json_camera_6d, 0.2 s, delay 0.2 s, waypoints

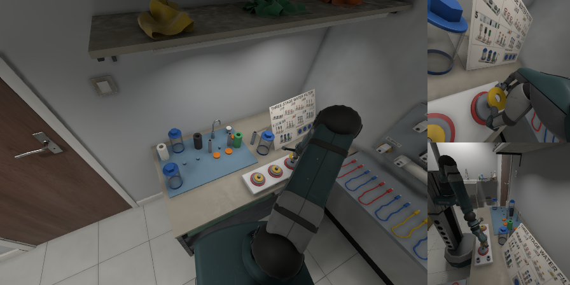R 470 87 980, 0 66 75, 56 -62 55, 28, tips 15 18 109, 16 76 109, 6 45 63. Base. Head -10 49. Camera 893, 0 -66 -75
{"arm": {"position": [0.470, 0.087, 0.980], "rotation": [-0.830, -0.422, 0.365, 0.557, -0.624, 0.547], "gripper": 0.028, "thumb": [0.015, 0.018, 0.109], "index": [0.016, 0.076, 0.109], "middle": [0.006, 0.045, 0.063]}, "base": [0.000, 0.000, 0.000], "head": [-0.175, 0.854]}

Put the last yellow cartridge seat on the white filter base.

{"arm": {"position": [0.480, 0.097, 0.985], "rotation": [-0.822, -0.430, 0.374, 0.570, -0.622, 0.536], "gripper": 0.023, "thumb": [0.016, 0.021, 0.109], "index": [0.016, 0.074, 0.109], "middle": [0.006, 0.045, 0.063]}, "base": [0.000, 0.000, 0.001], "head": [-0.161, 0.849]}
